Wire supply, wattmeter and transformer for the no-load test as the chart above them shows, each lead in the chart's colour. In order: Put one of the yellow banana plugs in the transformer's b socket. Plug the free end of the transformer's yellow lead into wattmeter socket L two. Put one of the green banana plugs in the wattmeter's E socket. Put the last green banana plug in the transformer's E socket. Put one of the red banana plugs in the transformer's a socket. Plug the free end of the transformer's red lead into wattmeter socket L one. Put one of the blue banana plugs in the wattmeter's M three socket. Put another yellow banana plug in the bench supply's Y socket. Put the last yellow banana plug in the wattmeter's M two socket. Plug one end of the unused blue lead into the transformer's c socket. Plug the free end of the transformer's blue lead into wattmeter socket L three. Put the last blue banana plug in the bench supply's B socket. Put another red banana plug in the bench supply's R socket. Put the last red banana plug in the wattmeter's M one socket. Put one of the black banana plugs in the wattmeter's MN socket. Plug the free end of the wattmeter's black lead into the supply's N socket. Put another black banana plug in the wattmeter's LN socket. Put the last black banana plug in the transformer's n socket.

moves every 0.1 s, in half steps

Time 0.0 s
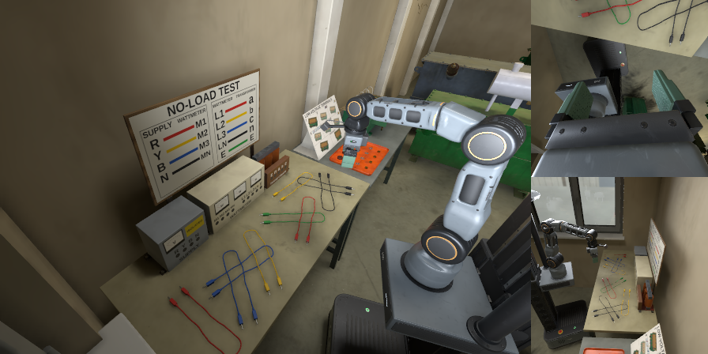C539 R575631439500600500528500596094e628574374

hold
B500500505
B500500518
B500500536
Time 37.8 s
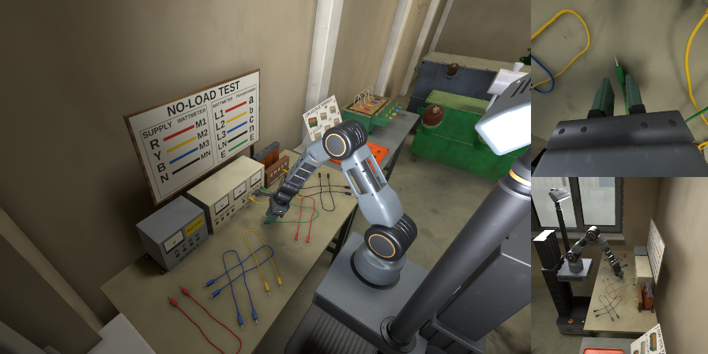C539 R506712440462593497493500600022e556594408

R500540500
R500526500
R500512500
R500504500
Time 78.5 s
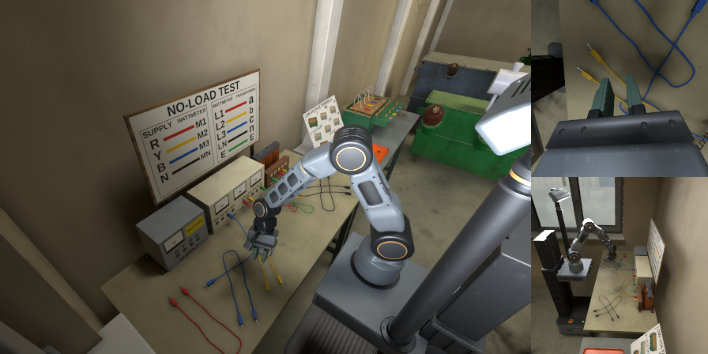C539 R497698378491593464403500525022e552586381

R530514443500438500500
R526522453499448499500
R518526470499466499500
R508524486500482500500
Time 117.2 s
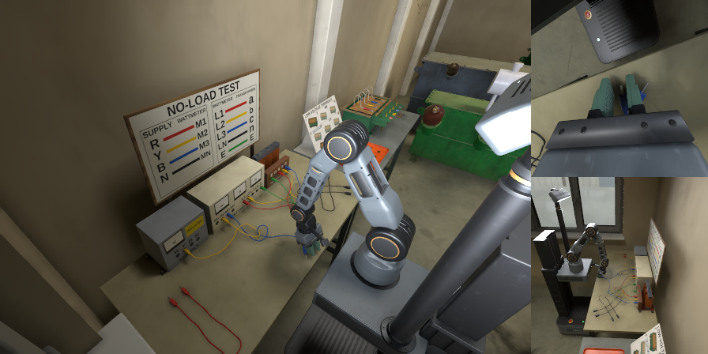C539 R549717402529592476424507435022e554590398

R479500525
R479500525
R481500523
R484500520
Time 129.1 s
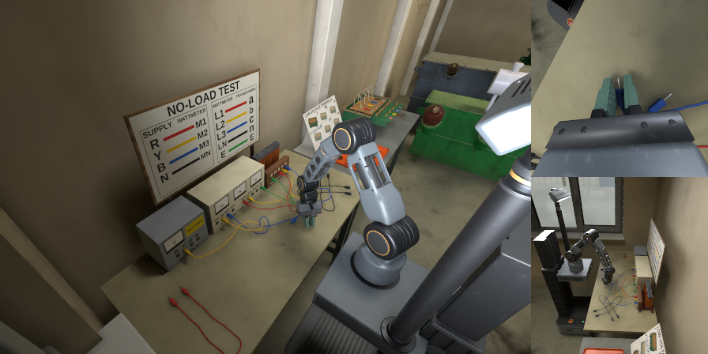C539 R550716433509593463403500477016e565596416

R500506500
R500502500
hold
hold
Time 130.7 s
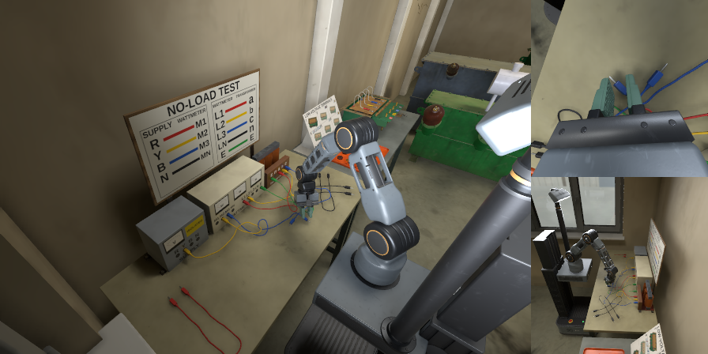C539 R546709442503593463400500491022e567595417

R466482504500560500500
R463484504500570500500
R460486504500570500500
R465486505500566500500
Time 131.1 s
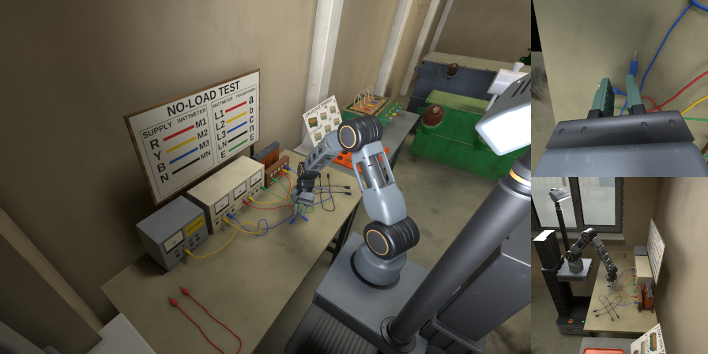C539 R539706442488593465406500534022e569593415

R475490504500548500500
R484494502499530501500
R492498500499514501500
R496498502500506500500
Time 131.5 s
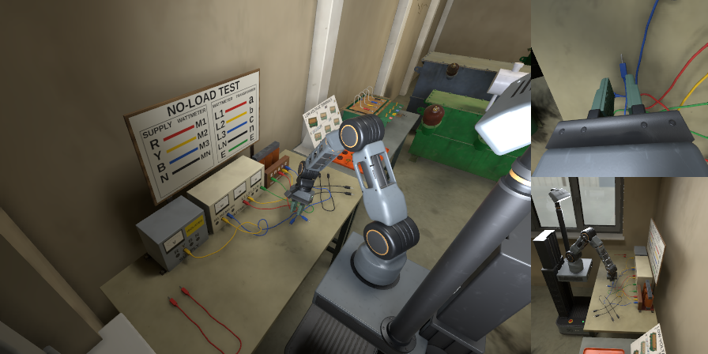C539 R535705443479593469418500557022e569592413

hold
R500500500
hold
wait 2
R497516500500502500500
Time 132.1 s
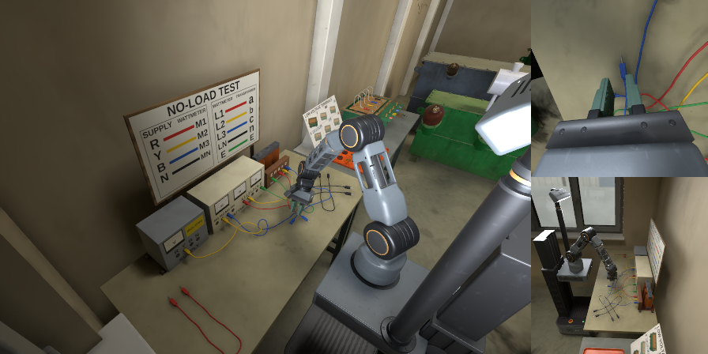C539 R535705443479593469418500557022e569591413

R494534500
R494548500500502500500
R494550500
R497540500
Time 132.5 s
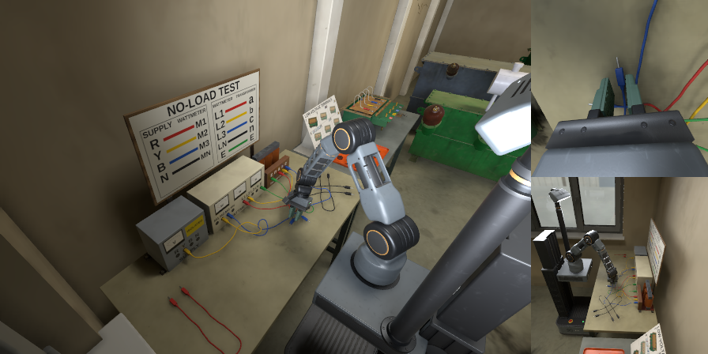C539 R534714443478593469419500558022e566597418

R499526501
R500512500
R500506500
hold
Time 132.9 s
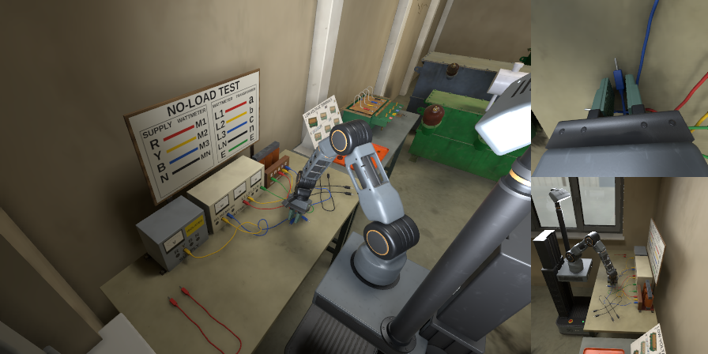C539 R534718443478593469419500558022e565599420

R500500500
R500500500500500500478
hold
hold
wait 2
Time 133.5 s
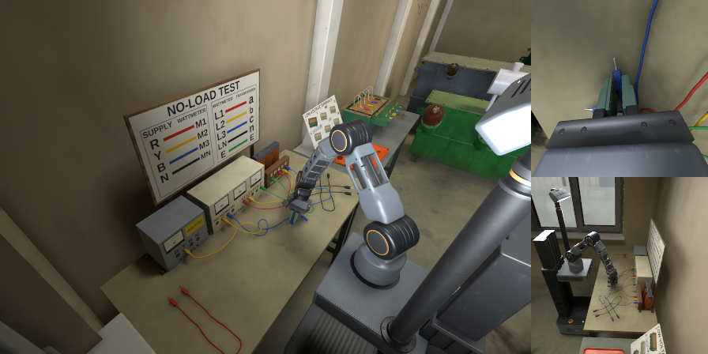C539 R534718443478593469419500558011e565599420

hold
hold
hold
R500472500500502500500
R497444500500504500500
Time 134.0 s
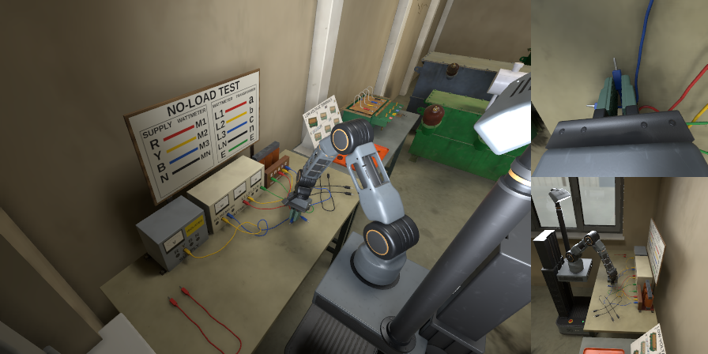C539 R533714443478593470419500559011e566598419

R487426505500518500500
R475428512500534500500
R464450518500550500500
R455476521500564500500
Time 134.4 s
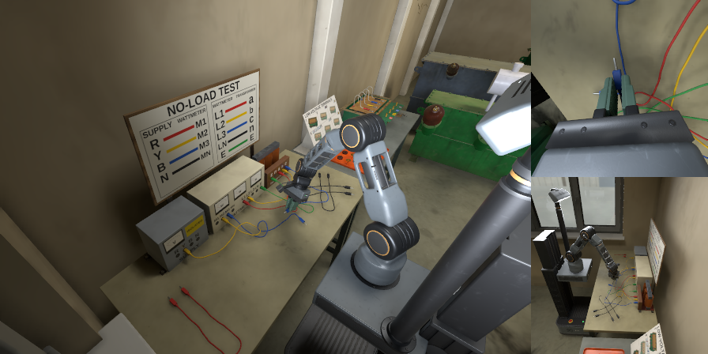C539 R528701446471593477439500580011e569590411

R451492525501570501500
R451494525501572501500
R453494527501572501500
R453494527501572501500
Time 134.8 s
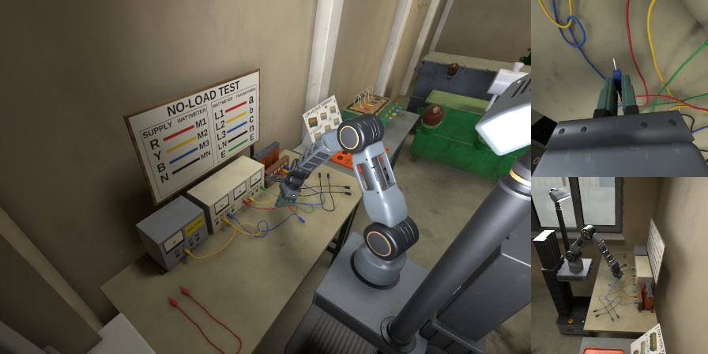C539 R517700451463593496489500599011e566589408

R453494527501572501500
R454492525501572501500
R457494525501568501500
R458498524500562503500
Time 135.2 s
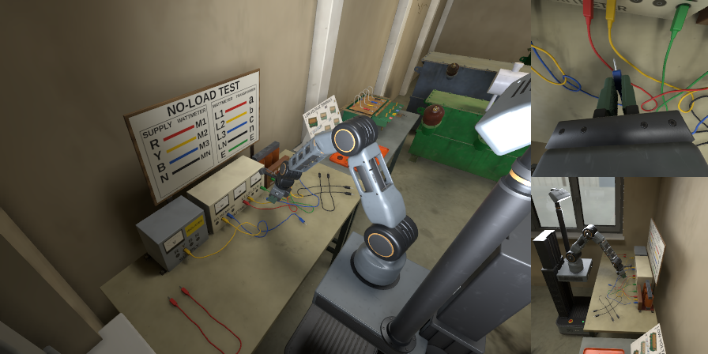C539 R508699457466593515539500592011e562590406

R453514527499554501500
R447534533499542501500
R456542530500526500500
R471534522500512500500
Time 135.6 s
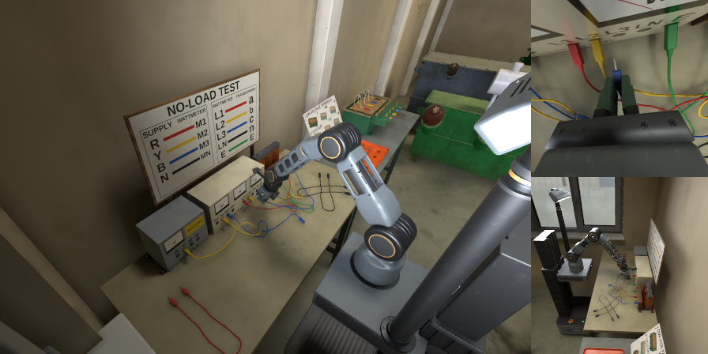C539 R498706463471593523561500579011e554597409

R486518512
R495510506
hold
R500502500
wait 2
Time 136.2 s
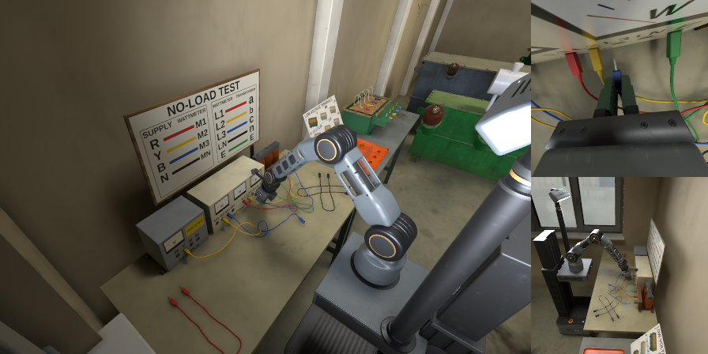C539 R497708464471593523562500579011e551600411

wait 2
R500498506
R499496510
R499496510
R497498509
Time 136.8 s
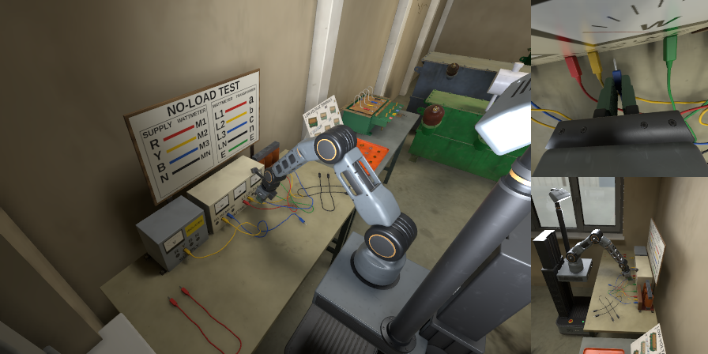C539 R497707466471593523562500579011e552600411

R496498510
R496498510
R496498510
R495498509
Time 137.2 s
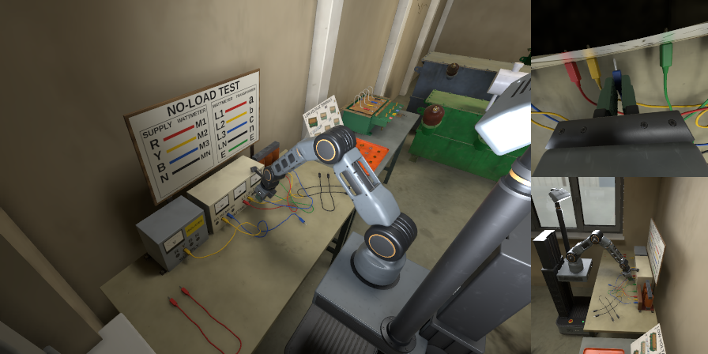C539 R496707468471593523562500579011e551601412

R493500507
R493500504
R494500503
R494500503
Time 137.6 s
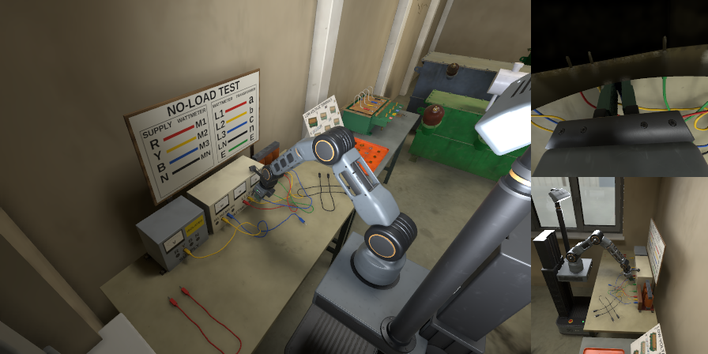C539 R494707469471593523562500579011e551602413

R494502503
R493502504
R492504506
R490504507
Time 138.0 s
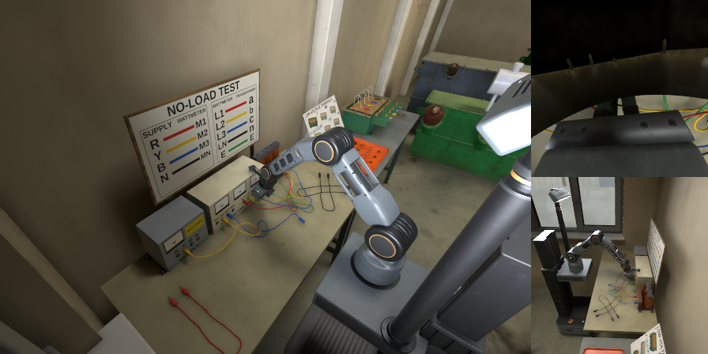C539 R494707469471593523562500579011e550603413

R489504509
R490504507
R486502509
R483504512
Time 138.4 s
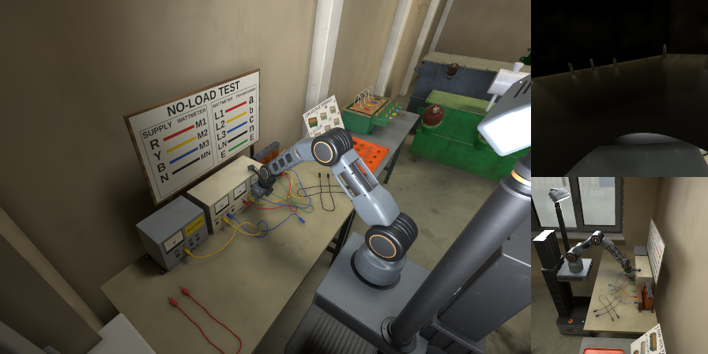C539 R493706470471593523562500579011e550604414

R482504513
R483504512
R488502510
hold
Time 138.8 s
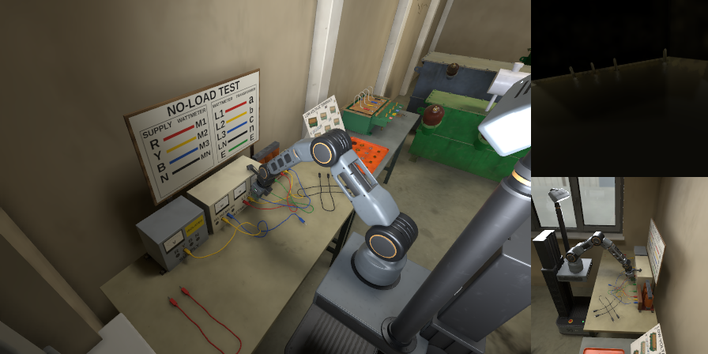C539 R492707471472593522562500579011e549605414

hold
R494500503
R501498499503500503511
hold
hold
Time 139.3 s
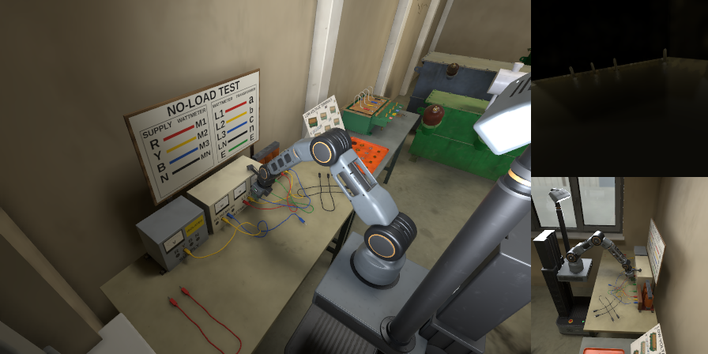C539 R492707471471593523562500579011e549604414

R500498497
hold
R503500500
R503496500
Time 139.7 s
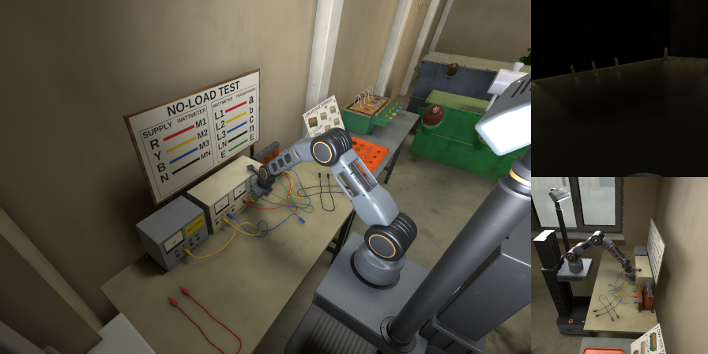C539 R492707470471593523562500579022e550604414

R511476494
R519456485500498500500
R533448476499486501500
R542454471497472500500
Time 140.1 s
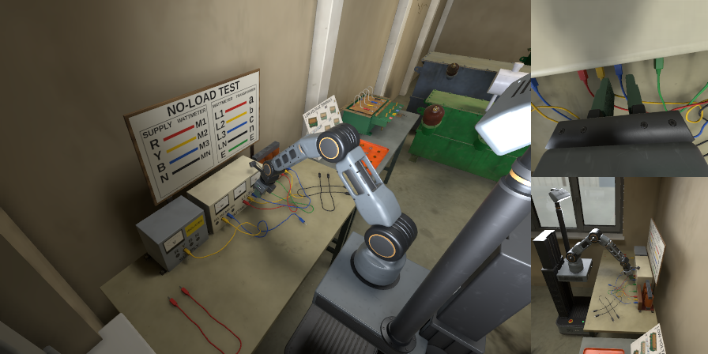C539 R496699467469593522558500581022e554597410

R542474471497454500500
R536492474497440500500
R535502478497430500500
R535504478497428500500
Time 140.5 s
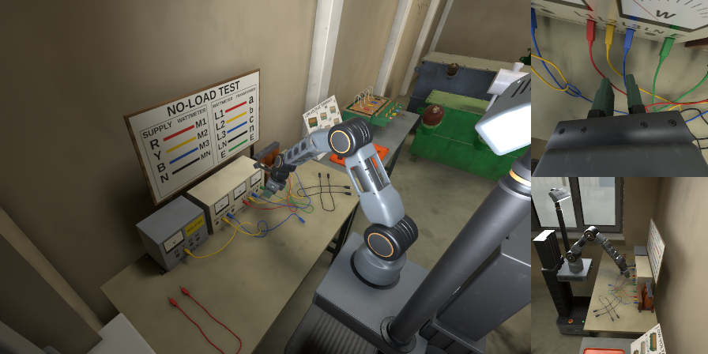C539 R504696462463593506521502598022e561593409

R536504476496428499500
R538504478496428499500
R538502478496428499500
R540502478497428497500
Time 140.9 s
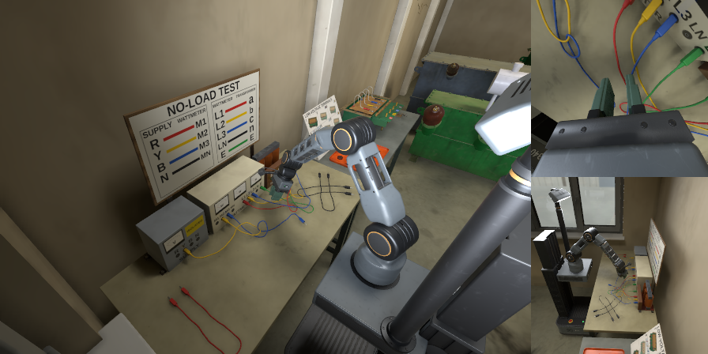C539 R512696457465592484469504595022e564593413

R540504478497428497500
R540504478497428497500
R539502479497428497500
R540502480497428497500
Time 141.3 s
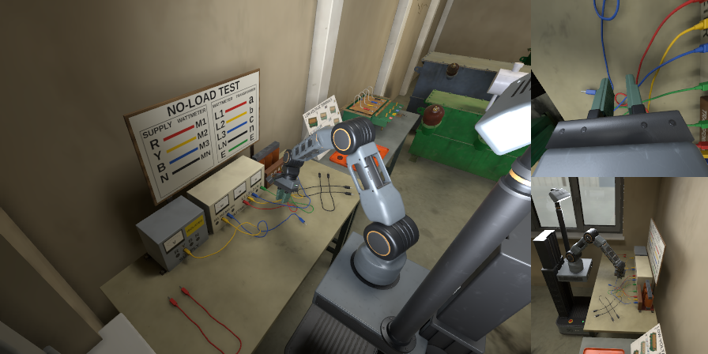C539 R521697452480593468425507566022e564595414

R542504482497428497500
R542502482498430496500
R540502480500430497500
R542502482500428497500
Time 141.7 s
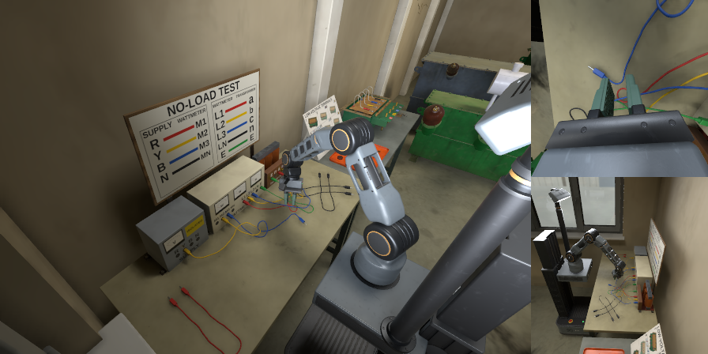C539 R530697448501592462402509519022e563595414

R542504485498428496500
R541504486498430496500
R538512486501436496500
R534520488503444497500
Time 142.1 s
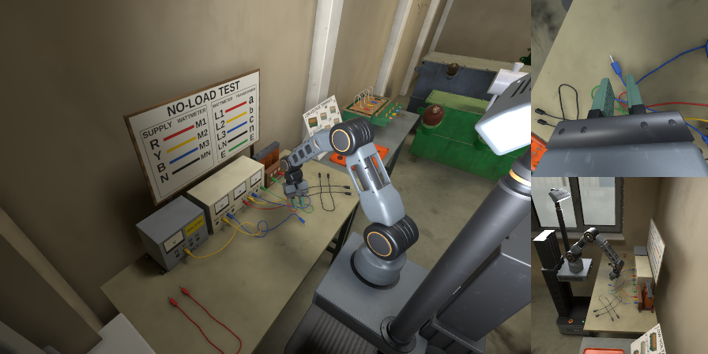C539 R539699445522592468406511469022e562594412

R521524492501460499500
R511524497500478500500
R504518498500492500500
R503510500500498500500
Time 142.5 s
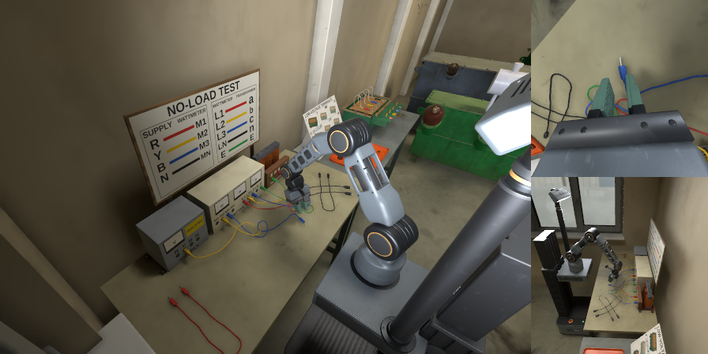C539 R542704444528592473414512450022e561595412

R501504499
hold
hold
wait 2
R500502500
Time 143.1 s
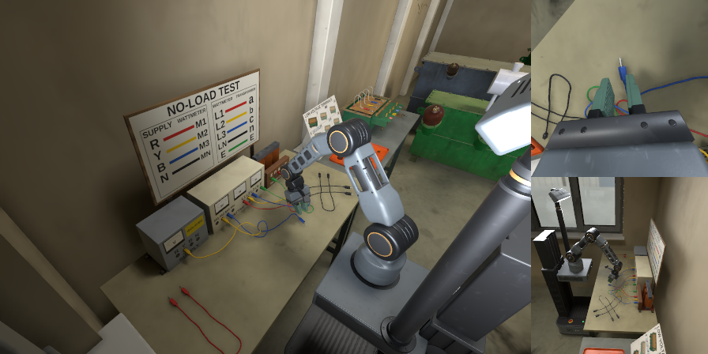C539 R542704444528592473414512450022e561595412

R500508500
R501510501499502501500
R500510503499504501500
R499510501499504501500
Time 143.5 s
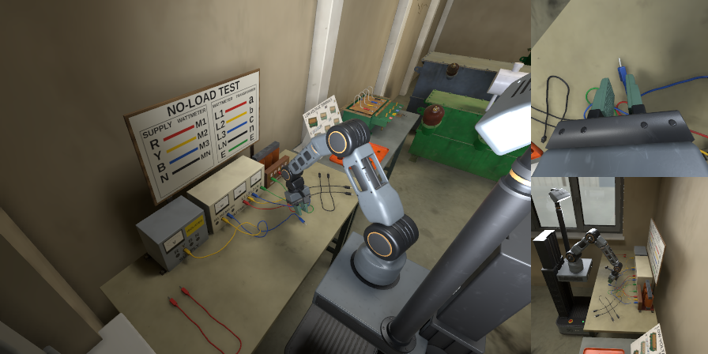C539 R542706444527592472413511452022e560596413

R499512501499504501500
R500512500
R500512500500502503500
R500510500500504503500
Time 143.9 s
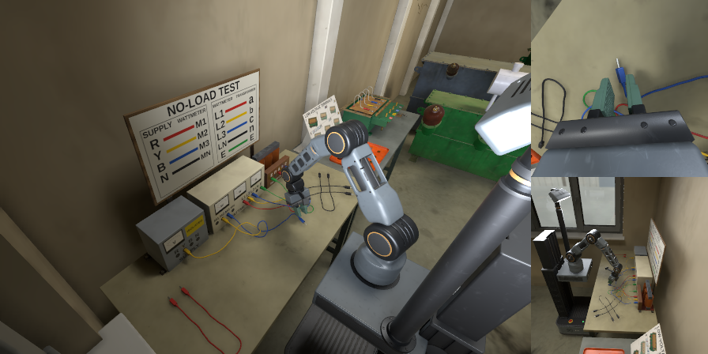C539 R542709444525592471412509454022e560597415

R501510501
R500510503
R499512501499502501500
R500512500
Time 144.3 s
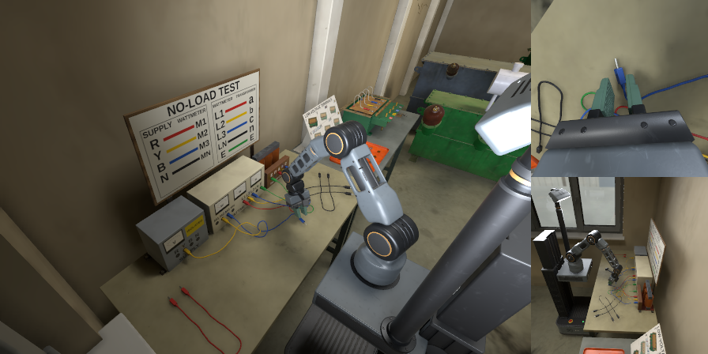C539 R542711444524592470411508455022e560599416

R501510501499502501500
R500510500
R500512500500502500500
R500512500500504500500
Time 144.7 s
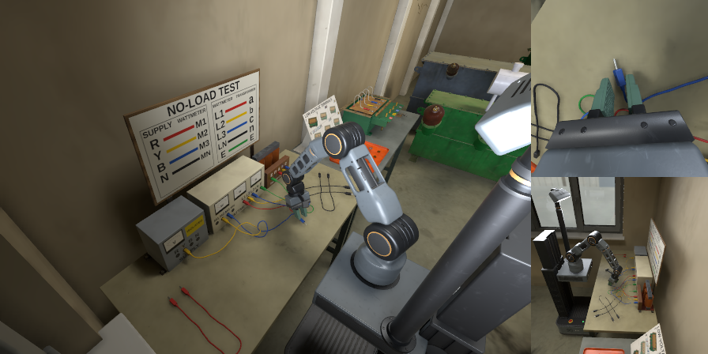C539 R542713445523592469411508456022e559600418

R500510500
R500510500
R500510500500500503500
R500512500
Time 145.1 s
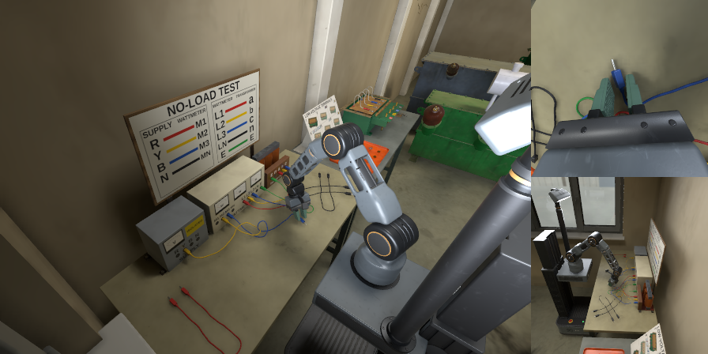C539 R542716445521593469410507457022e559602419

R500512500500500500500
R500510500
R500504500
hold
R500500500500500500478
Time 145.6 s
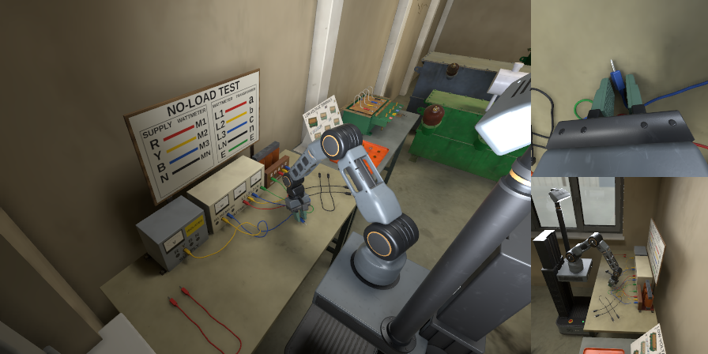C539 R542717445522592469410507457022e558603419

hold
hold
hold
hold
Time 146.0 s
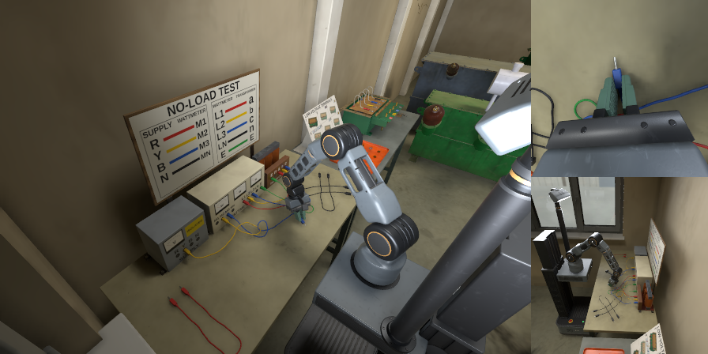C539 R542717445522593469410507457011e558603419

hold
hold
hold
R500474500
R496446499500504500500
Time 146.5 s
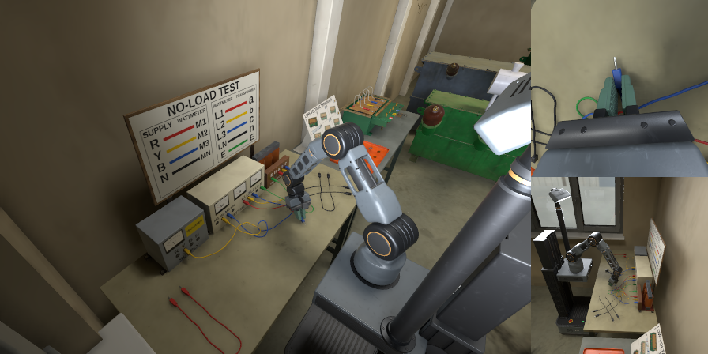C539 R542714445522593469410507458011e559601419

R481428488500516500500
R463430476500530500500
R441452463499544501500
R428478454499556501500
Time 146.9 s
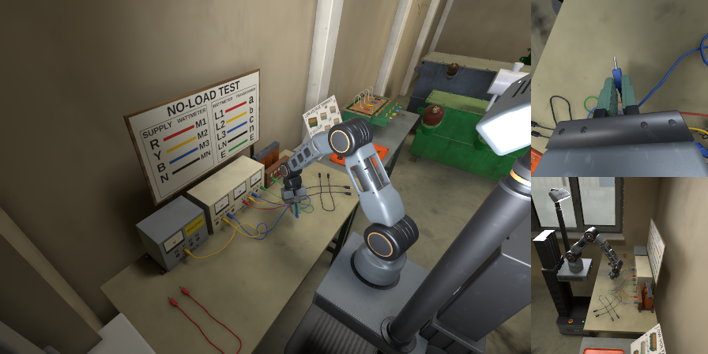C539 R533701439513593465402506482011e561594411

R419492448499564501500
R415496447500568503500
R415498447500568503500
R414498449500568503500
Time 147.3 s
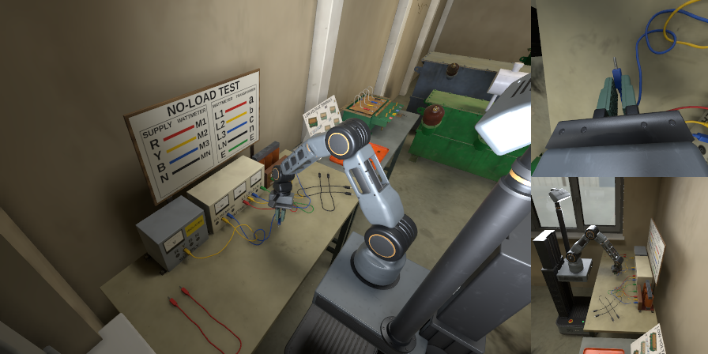C539 R517701429496593463403506524011e557592406

R415498450500566503500
R417498451502566504500
R417498451502568504500
R417496451502568504500
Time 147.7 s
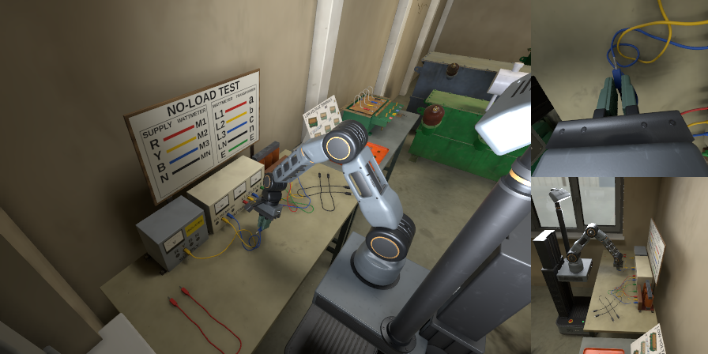C539 R497700417476593471430504571011e554591399

R417496451501568501500
R417496451501566501500
R415498453503566503500
R418498453503566503500
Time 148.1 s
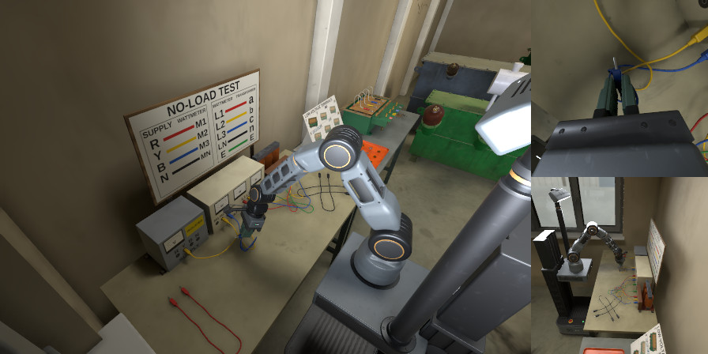C539 R479699406465593487472503596011e549590390

R425496457502560504500
R434496462500552503500
R438496466500550503500
R440498465501548501500
